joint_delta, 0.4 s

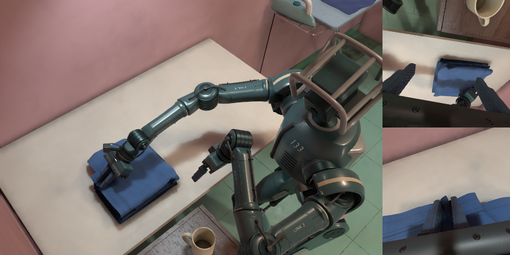R joints 83 8 -96 42 -97 30 9, 756 -30 911, 68 37 -64, 48 -88 0, 19. L joints 100 33 -74 122 90 -93 33, 387 54 1068, 33 -18 -93, 81 56 17, 110. Torso joints 357. Base. Camera 548 736 2107, -9 -64 -77, -99 10 3

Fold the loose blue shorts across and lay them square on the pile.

R497498507489511502481488 B500500500
